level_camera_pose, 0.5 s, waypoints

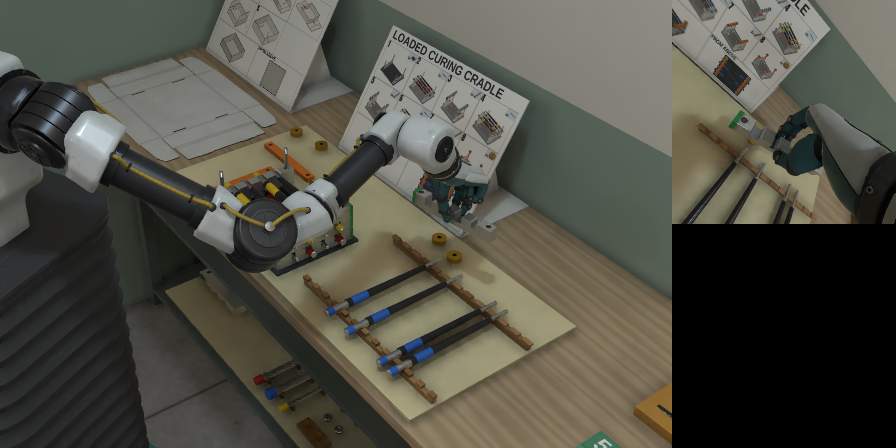R 206 982 1375, 0 100 0, 71 0 71, 15, tips 15 31 124, 24 61 125, 7 61 125, -10 42 57, -22 41 51. Base. Camera 1138, 0 59 81, 100 0 0
R551745594500600500571500571015t500500500i500500500m500500500r500500500l500500500 B500500500

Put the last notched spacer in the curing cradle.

R528745608501600501545499589000t502522492i498488496m499490496l500501500
